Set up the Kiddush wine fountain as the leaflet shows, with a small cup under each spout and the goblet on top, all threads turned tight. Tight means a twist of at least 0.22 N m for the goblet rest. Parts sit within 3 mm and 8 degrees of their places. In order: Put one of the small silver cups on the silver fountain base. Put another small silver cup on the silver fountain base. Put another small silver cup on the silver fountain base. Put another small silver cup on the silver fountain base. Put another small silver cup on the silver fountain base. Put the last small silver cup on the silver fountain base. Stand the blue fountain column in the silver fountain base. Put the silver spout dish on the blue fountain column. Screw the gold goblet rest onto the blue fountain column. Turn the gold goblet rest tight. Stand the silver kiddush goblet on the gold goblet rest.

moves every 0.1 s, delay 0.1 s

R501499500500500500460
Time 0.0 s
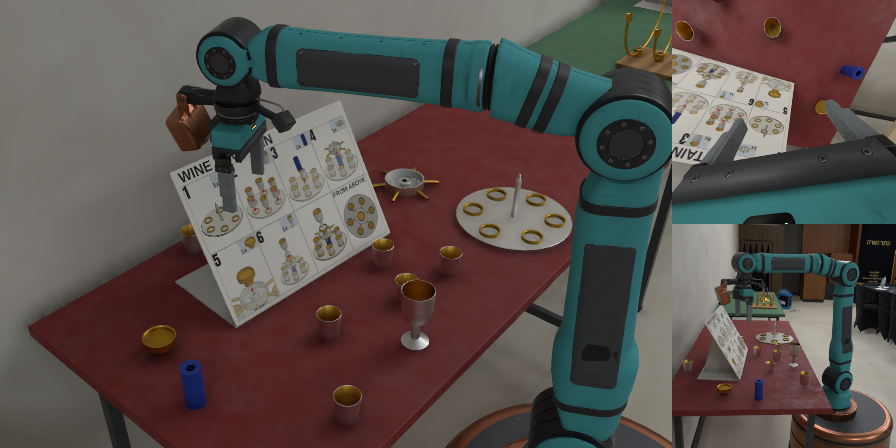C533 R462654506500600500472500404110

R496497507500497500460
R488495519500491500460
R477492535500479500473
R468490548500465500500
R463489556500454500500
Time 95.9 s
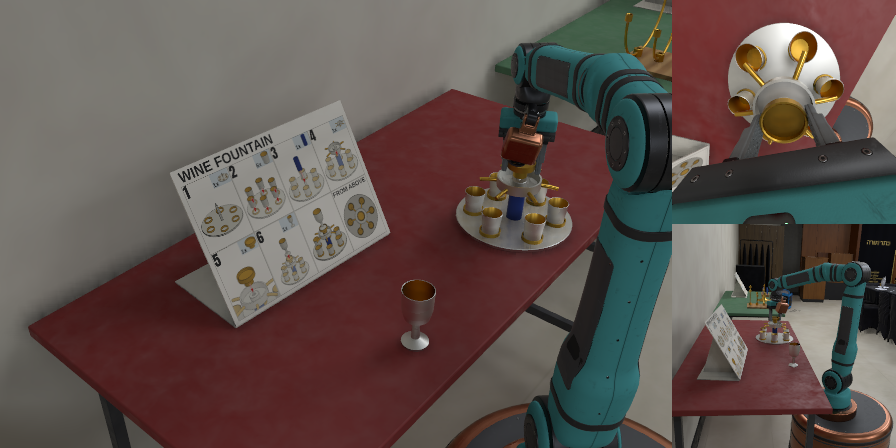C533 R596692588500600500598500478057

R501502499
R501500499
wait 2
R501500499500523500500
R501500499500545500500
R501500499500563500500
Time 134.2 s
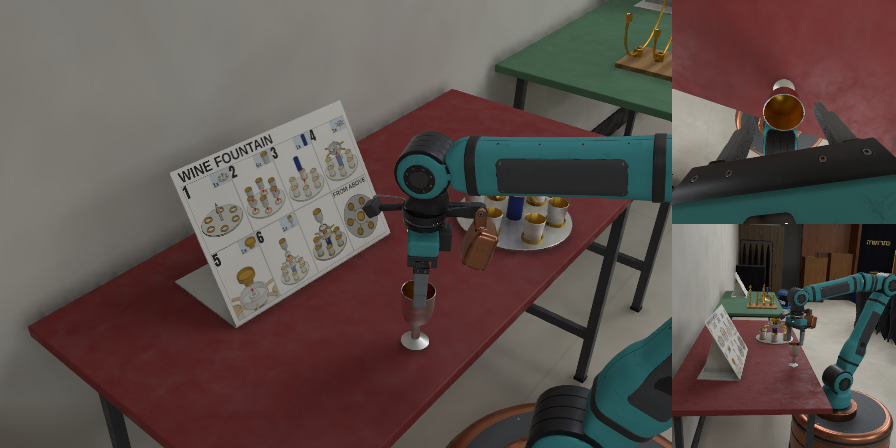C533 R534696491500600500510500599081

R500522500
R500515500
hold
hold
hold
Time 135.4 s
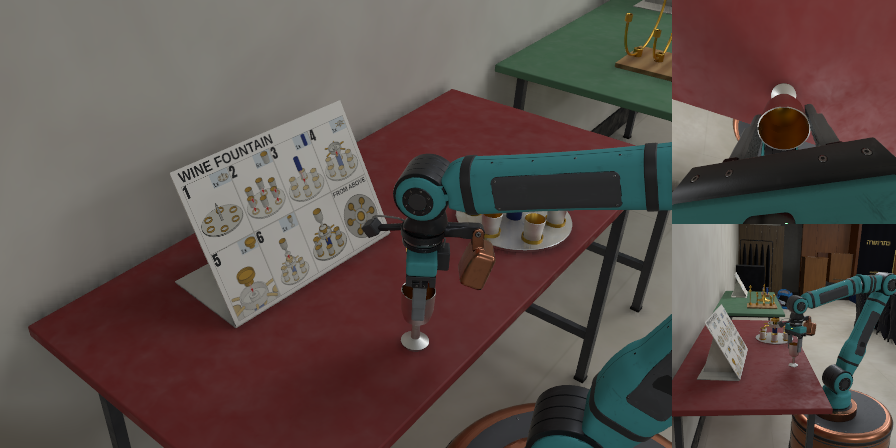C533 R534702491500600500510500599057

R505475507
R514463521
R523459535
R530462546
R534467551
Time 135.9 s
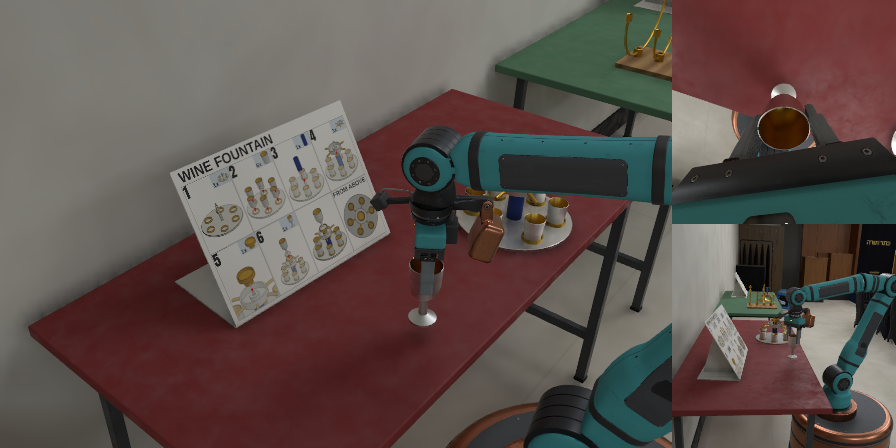C533 R539690500500600499510501600057

R536472553
R537475555
R537477556
R538478558
R539479559
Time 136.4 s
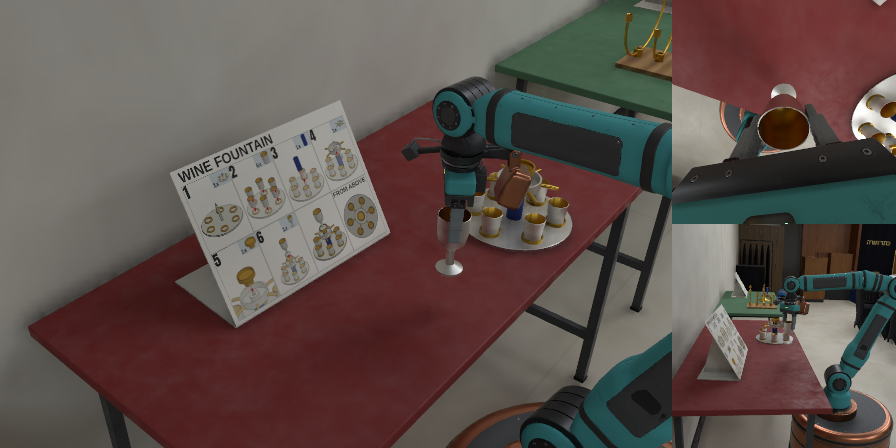C533 R553680522499600499510501600057

R542478563
R544477566
R546476569
R547475570
R547475570
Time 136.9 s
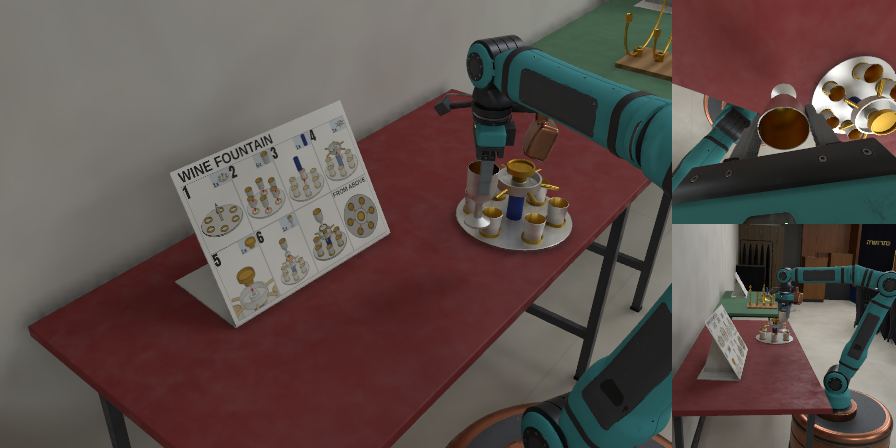C533 R570671548500600499510501599057

R547475570
R548476571
R548477571
R545484566
R540492558
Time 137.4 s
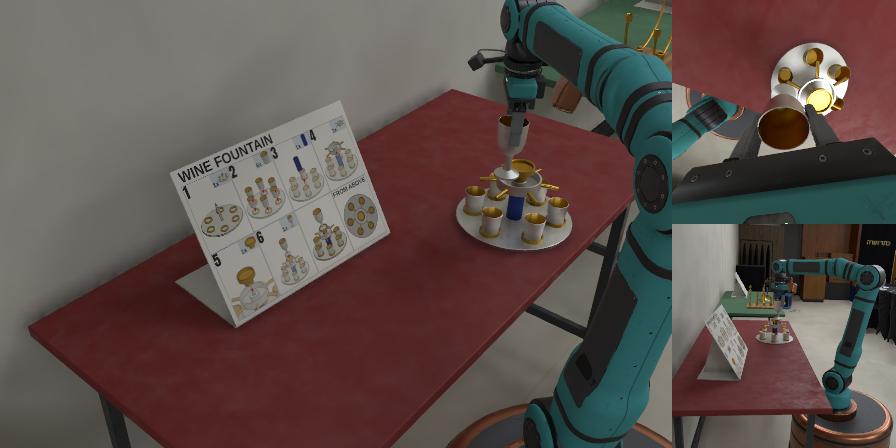C533 R588662576500600499510501599057

R530502544
R520511528
R510512514
R505508505
hold
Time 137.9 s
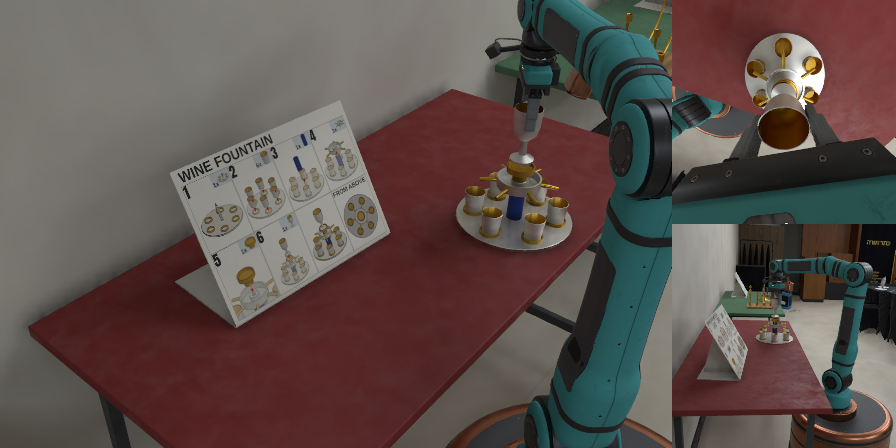C533 R596665588500600500510500599057

hold
hold
hold
hold
hold
R501498498
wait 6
R500503498
R500508498
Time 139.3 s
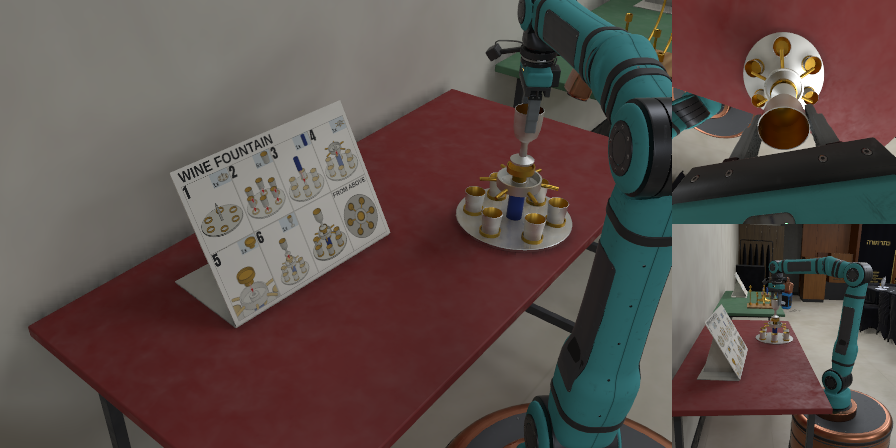C533 R596665588500600500510500599057

R501512498
R501511499
R501507499
hold
hold
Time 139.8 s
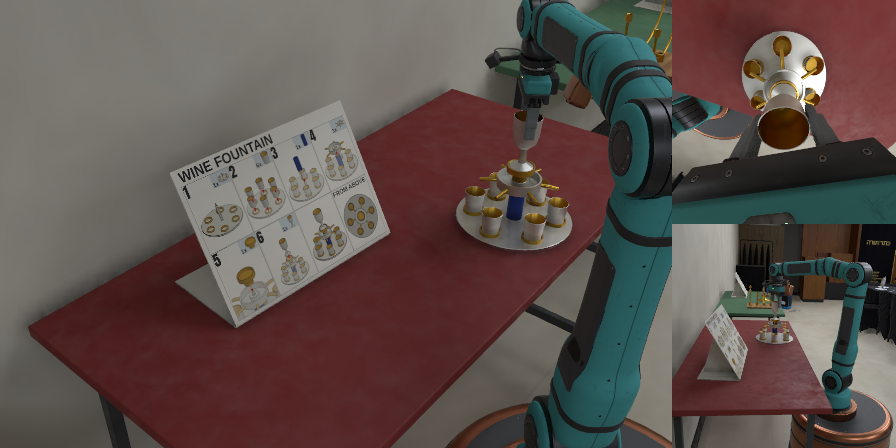C533 R596670588500600500510500599057

hold
R501500499500500500523
hold
hold
hold
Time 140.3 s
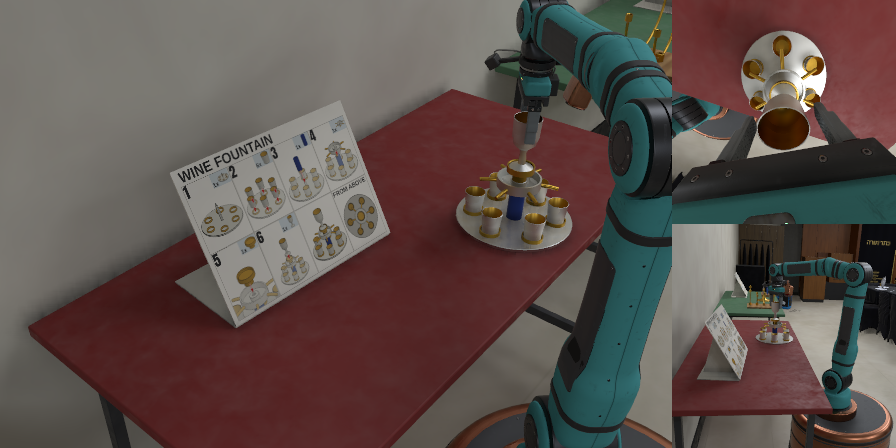C533 R596670588500600500510500599080

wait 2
R500481498
R500463498
R500447497
R501443494
R502450483500499501500
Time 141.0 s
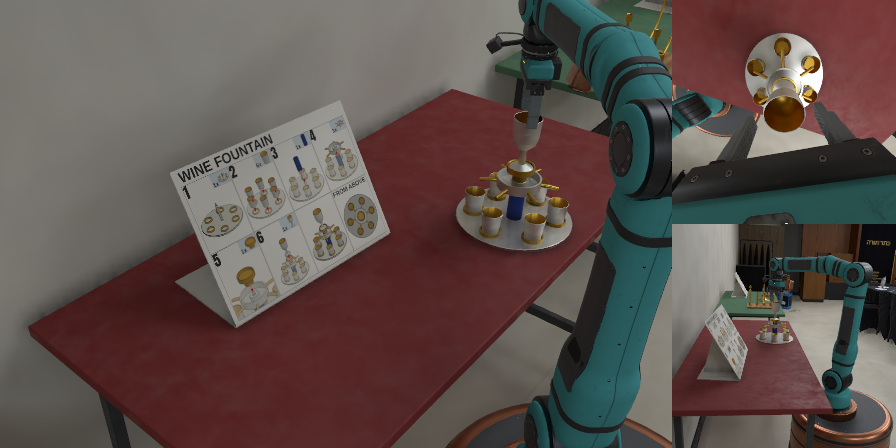C533 R596657587501600500510500599080

R502460470500497501500
R502472455500493500500
R502481445500490500500
R502487444500489500500
R503491450500491500500
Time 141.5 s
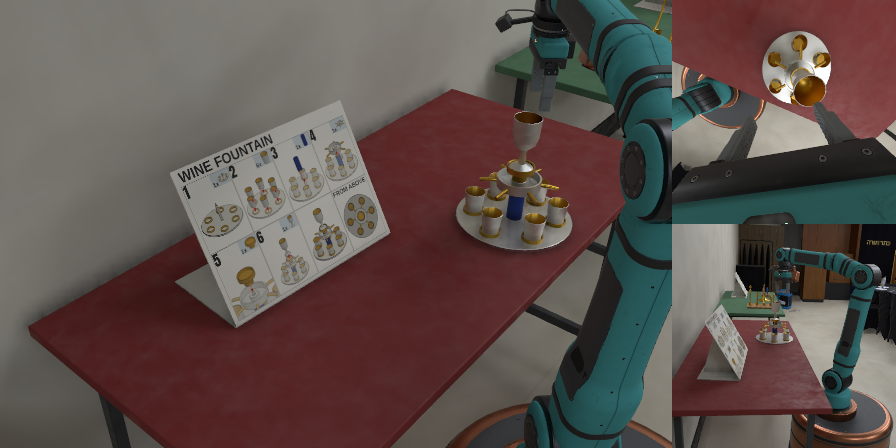C533 R597645571500600500501500600080

R502494466500494500500
hold
hold
hold
hold
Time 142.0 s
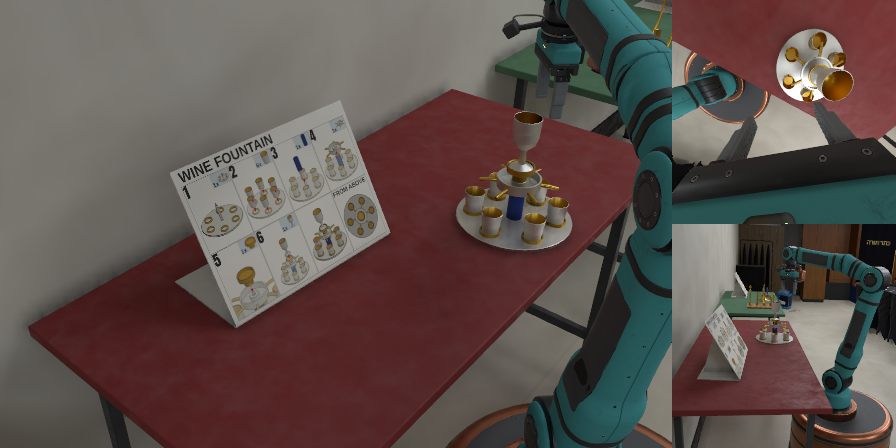C533 R597644563500600500496500600080

hold
hold
hold
hold
hold
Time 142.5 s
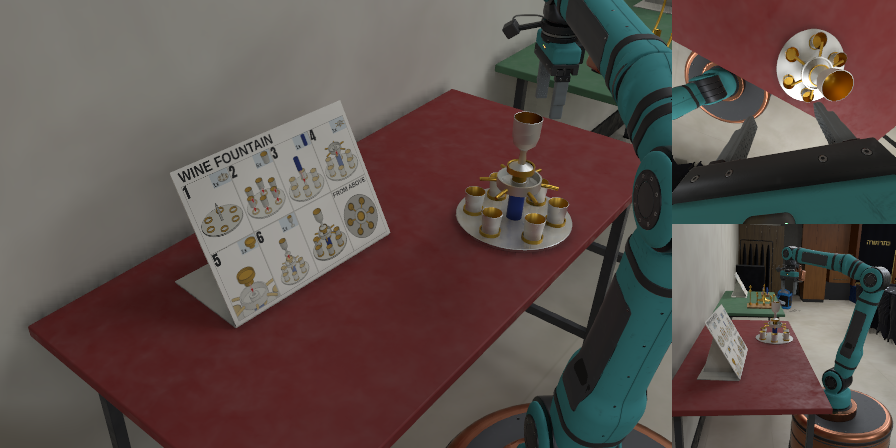C533 R597644563500600500496500600080

hold
hold
hold
hold
hold
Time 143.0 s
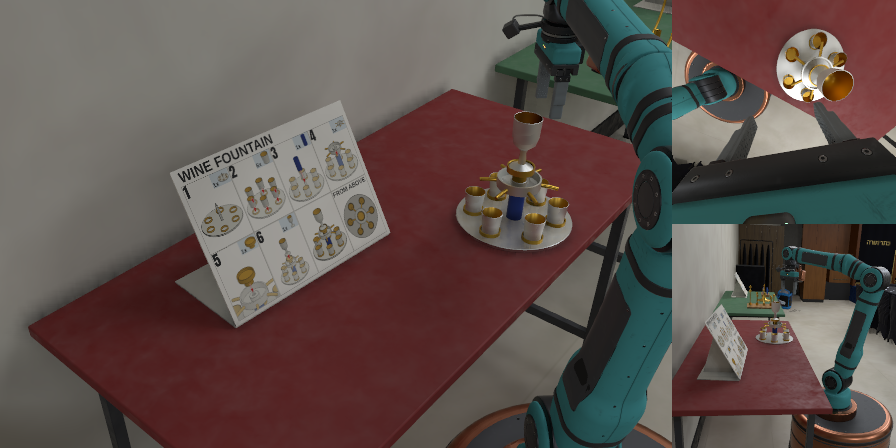C533 R597644563500600500496500600080

done
